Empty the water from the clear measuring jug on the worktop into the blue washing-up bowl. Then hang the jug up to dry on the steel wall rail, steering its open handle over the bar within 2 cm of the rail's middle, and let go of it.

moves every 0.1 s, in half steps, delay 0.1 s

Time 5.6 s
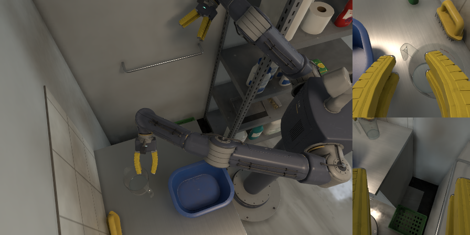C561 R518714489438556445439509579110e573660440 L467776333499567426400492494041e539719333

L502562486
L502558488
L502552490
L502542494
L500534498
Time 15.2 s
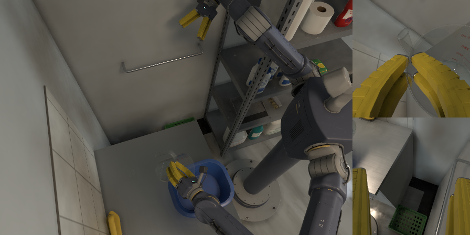C561 R518714489438556445439509579110e573660440 L498754334447526581568570521002e588708231

L536510498506516524500
L530510496508510528500
L526512494508506528500
L522512494510502526500
L520512494510500524500
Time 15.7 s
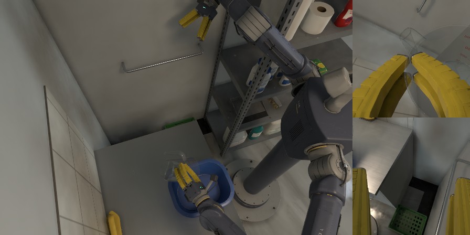C561 R518714489438556445439509579110e573660440 L505757333450511586552583520002e594726224

L522514492508500524500
L522514492508500524500
L522514492508500524500
L522514494508500524500
L524512492508500524500
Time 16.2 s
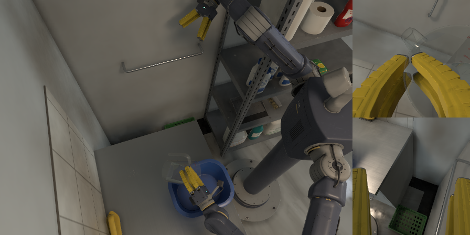C561 R518714489438556445439509579110e573660440 L510761331449496586536590525002e599739222

L524508492508500524500
L524502492508500524500
L524498494508502524500
L526494494510502526500
L526490494510500528500
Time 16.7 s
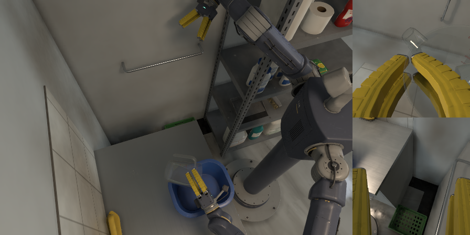C561 R518714489438556445439509579110e573660440 L517762329453479585515594532002e603748220

L528486492510500528500
L530480492510500530500
L530478492508502528500
L526478494508502524500
L518482496506500518500
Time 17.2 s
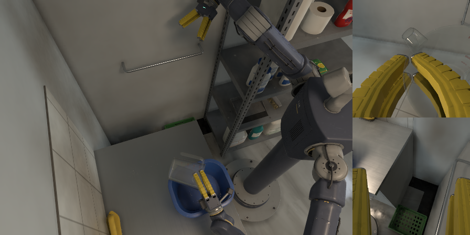C561 R518714489438556445439509579110e573660440 L524757327460462583493592538002e605751220

L510486498504500512500
hold
L502498498
hold
L500500500
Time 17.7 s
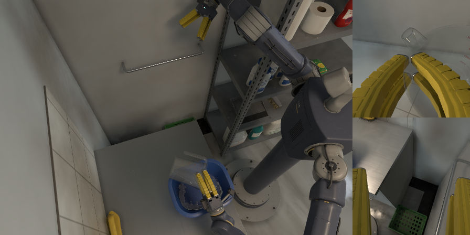C561 R518714489438556445439509579110e573660440 L526755327462459583488591540002e606751220

hold
hold
hold
hold
hold
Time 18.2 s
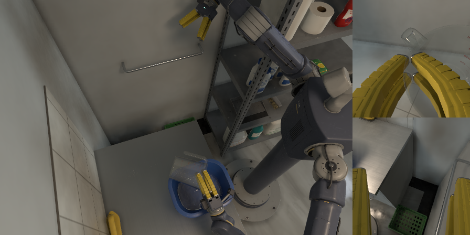C561 R518714489438556445439509579110e573660440 L526755327462459583488591540002e605751220

hold
hold
hold
hold
hold
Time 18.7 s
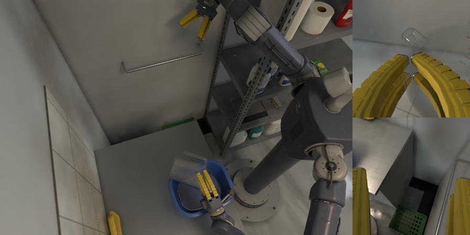C561 R518714489438556445439509579110e573660440 L526755327462459583488591539002e605751220

hold
hold
hold
hold
hold
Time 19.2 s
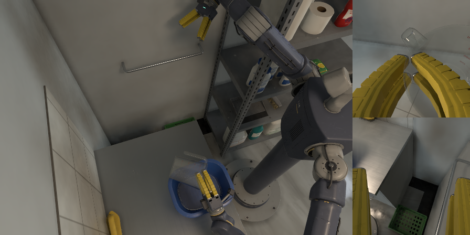C561 R518714489438556445439509579110e573660440 L526755327462459583488591539002e605751220

hold
hold
hold
hold
hold
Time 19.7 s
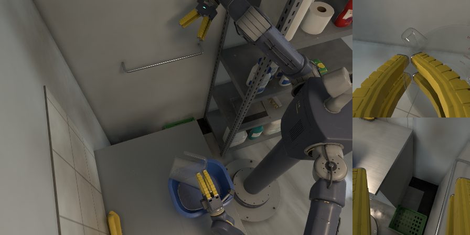C561 R518714489438556445439509579110e573660440 L526755327462459583488591539002e605751220

hold
hold
hold
hold
hold
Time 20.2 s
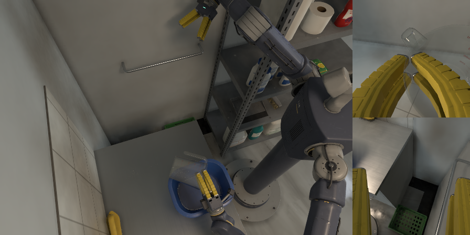C561 R518714489438556445439509579110e573660440 L526755327462459583488591539002e605751220

hold
hold
hold
hold
hold
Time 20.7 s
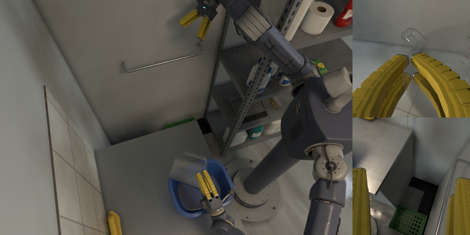C561 R518714489438556445439509579110e573660440 L526755327462459583488591539002e605751220

hold
hold
hold
hold
hold
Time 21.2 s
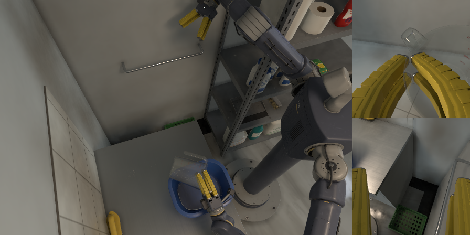C561 R518714489438556445439509579110e573660440 L526755327462459583488591539002e605751220

hold
hold
hold
hold
hold
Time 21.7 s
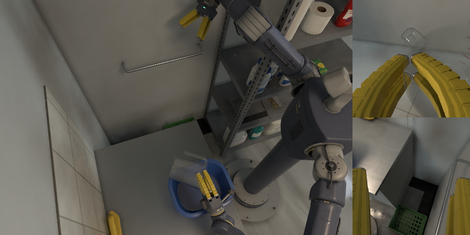C561 R518714489438556445439509579110e573660440 L526755327462459583488591539002e605751220

L498500502500500498500
L492500502500500494500
L486500504496500488500
L480500506494500482500
L474500508492500474500
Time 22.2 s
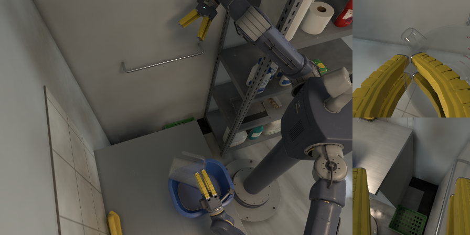C561 R518714489438556445439509579110e573660440 L523756327459464584496593538002e605750220

L466502510490500468500
L462504510490498466500
L462504512490498464500
L464504520492500462500
L466504532494500464500
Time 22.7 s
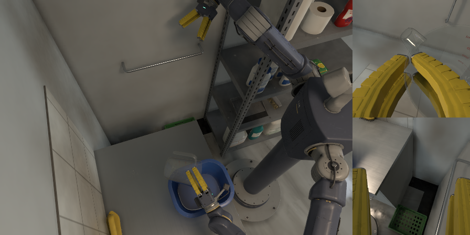C561 R518714489438556445439509579110e573660440 L515756330451482585521593531002e603746220

L466506550496498466500
L470510560496498466500
L480508554498498474500
L488506540498498484500e470514520
L492506532500498490500e478520516
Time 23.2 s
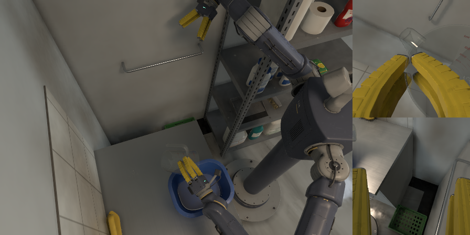C561 R518714489438556445439509579110e573660440 L508758342448499585545584529002e593745225

L492504534500500492500e482542518
L494506534500500492500e488576522
L494506530500500492500e492588526
L488508542500498486500e480594540
L476512570498496478500e454594566
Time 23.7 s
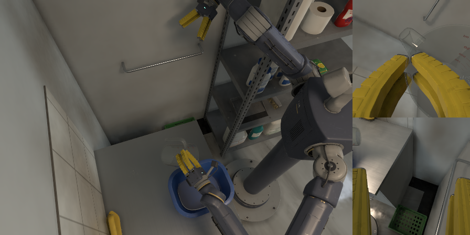C561 R518714489438556445439509579110e573660440 L505760352448505585554580528002e587762232

L465514592498496472500e431582588
L461510602498494468500e419556598
L457506600498494466500
L455502598496492464500
L453502590496494464500
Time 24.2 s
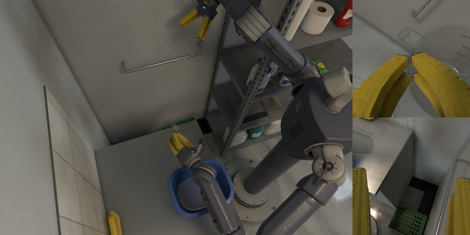C561 R518714489438556445439509579110e573660440 L495763376448522583573562529002e568775256

L454502580496492462500
L452504568494492462500
L452506554492492462500
L452510538492492464500
L454518520492492464500
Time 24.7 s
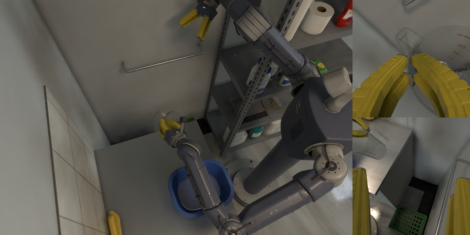C561 R518714489438556446439509579110e573660440 L483765392454543578587537532002e552767276

L458526504492490464500
L462534488492490464500
L470544474492490464500
L474552460490492466500
L480556458490492470500
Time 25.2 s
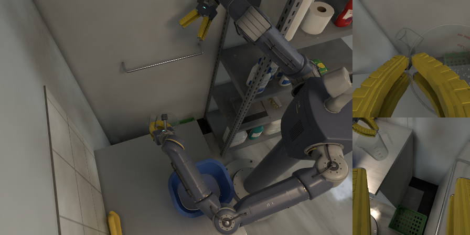C561 R518714489438556445439509579110e573660440 L474775389465561571592510537002e548761282

L486550460492492474500
L492542466494494480500
L496530474496496488500
L498518486498498494500
L500508494
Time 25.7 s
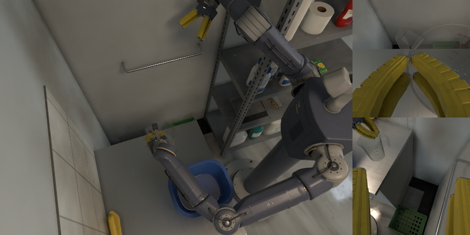C561 R518714489438556445439509579110e573660440 L472784381471569567591498541002e548761281

L500500498500500498500
hold
hold
hold
hold
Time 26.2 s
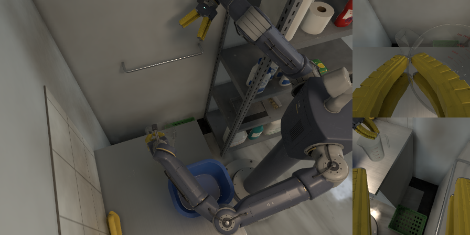C561 R518714489438556445439509579110e573660440 L472785381472569567591497541002e548760281

hold
hold
hold
hold
hold
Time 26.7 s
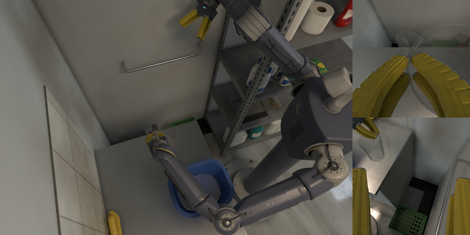C561 R518714489438556445439509579110e573660440 L472785381472569567591498541002e548760281

hold
hold
hold
hold
hold
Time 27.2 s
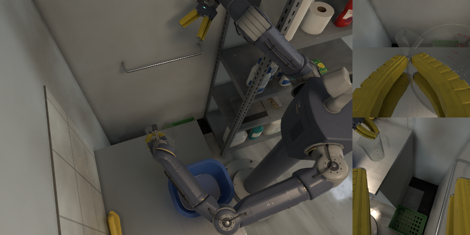C561 R518714489438556445439509579110e573660440 L472785381472569567591498541002e548760281

hold
hold
hold
hold
hold
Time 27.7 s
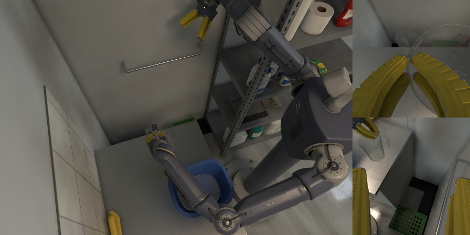C561 R518714489438556445439509579110e573660440 L472785381472569567591498541002e548760281

hold
hold
hold
hold
hold
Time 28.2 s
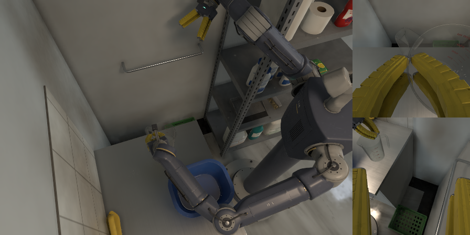C561 R518714489438556445439509579110e573660440 L472785381472569567591498541002e548760281

hold
hold
hold
hold
hold
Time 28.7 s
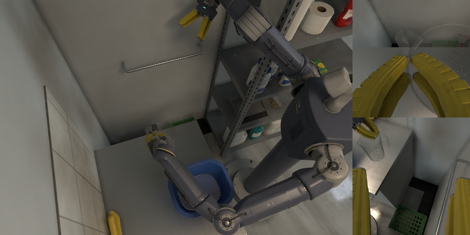C561 R518714489438556445439509579110e573660440 L472785381472569567591498541002e548760281

L500508500
L500516500
L500530500
L500538500
L502540500
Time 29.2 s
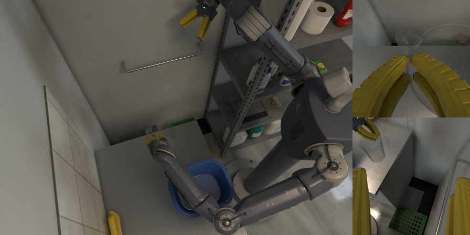C561 R518714489438556445439509579110e573660440 L472790381472569567591498541002e549763281

L500530500
L500518500
L500512500
hold
hold
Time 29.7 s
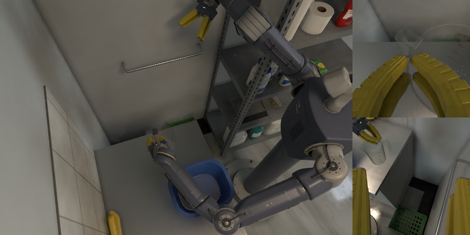C561 R518714489438556445439509579110e573660440 L472795381472569567591497541002e549766282

hold
hold
hold
hold
hold
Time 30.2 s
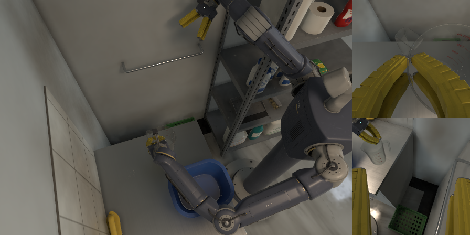C561 R518714489438556445439509579110e573660440 L472795381472569567591498541002e549766282

R498498502500504498460 L500500500500500500534
R496496504498510494460e500500492
R494494508496520488460e498502484
R492490512494526484500
R490488514494532482460
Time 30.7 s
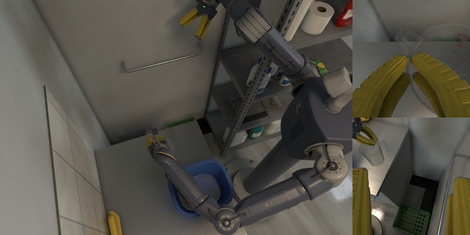C561 R517713491436560452450516585097e572661437 L472795381472569567591498541016e549766282

R486488516494534482460 L500500500
R486488514494534482460 L502494500
R486488514494534482468 L502486498
R486490512494534482500 L500472496
R484490512494536482500 L500460496
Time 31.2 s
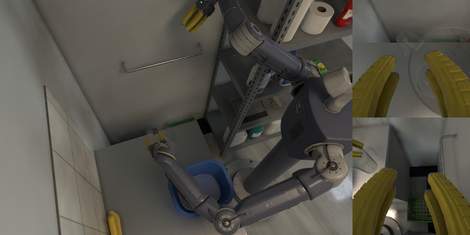C561 R513710494435568466478525594041e566669430 L472793381472569567591498541041e549765281

R480490510496536484500 L502444496
R478490506496538486500 L502434492
R476490502498538488500 L504430482
R472490500498538490500 L506430472
R468490496500538492500e468574476 L508436456
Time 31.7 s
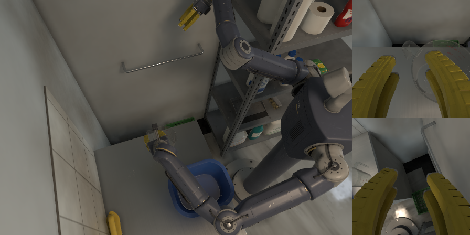C561 R508707496436576485513530595041e559682423 L473778378472569566591498541041e548757279

R462492492502538494500e466588476 L510442442
R454496484504538498500 L512450424
R448498476508538504500 L515456412
R440502466512536510500e472620470 L517460404
R434506460514534514500e472646486 L517460402
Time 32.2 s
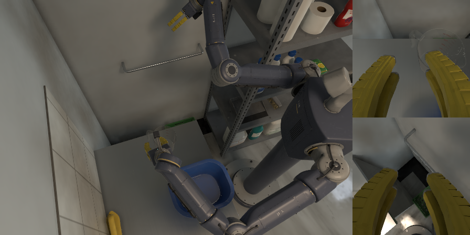C561 R497706492437577509544526586041e551703416 L476764360472569566591498541041e553749267

R426514452518528520500e476666502 L517460400
R422520446520522524500e484678524 L517460402
R420528436522514528500e494684546 L517462406
R420536436524508532500e506676566 L515464412
R422548432524500532500e518662568 L514470426
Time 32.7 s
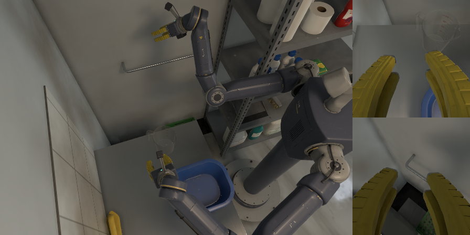C561 R478710478429561535558522579041e546743419 L480754336472569567591498541041e563744251

R426554428522490532500e528638538 L510476440
R432562428520482530500e536620504 L506484460
R442566430518476528500 L504490474
R454572432516470522500 L502496488
R466576434514464518500 L500498496
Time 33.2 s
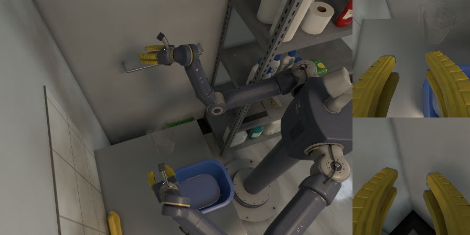C561 R461725459413535535544520588041e553776425 L483749323472569567591498541041e568741244

R482576436510462510500
R496576436508460504500
R508572434506460496500
R518572432506462490500
R528566426506464484500
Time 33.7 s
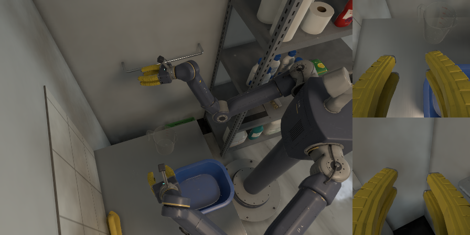C561 R460746440405532504509514599041e565798425 L483749323472569567591498541041e569740244

R536564422506464480500
R542560418506466478500
R548558418506470474500e514518502
R553552414506472472500
R555550412508474472500
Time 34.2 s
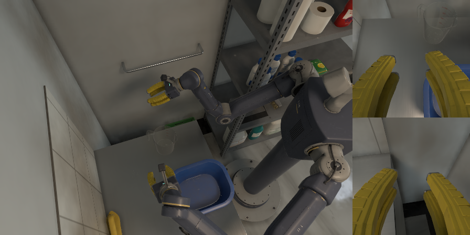C561 R470761421414548484487510599041e569803426 L483749323472569567591498541041e569740244

R554546416508476472500
R552540420508478474500
R540528438506484480500
R526518460504490486500
R512506484
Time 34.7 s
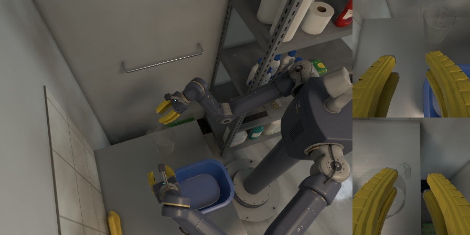C561 R482771401429565474472508596041e570805428 L483749323472569567591498541041e569740244

hold
R500498500500498500500
hold
R498500500
R498506500
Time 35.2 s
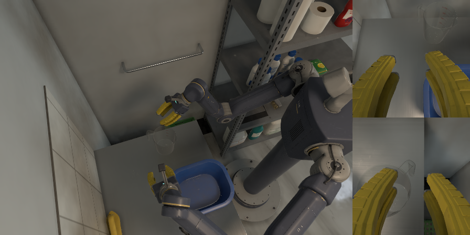C561 R483772400430566473471508595041e569805428 L483749323472569567591498541041e569740244

R498516498
R496534494500498500500
R494546492500496500500
R492558492
R492558492500498500500
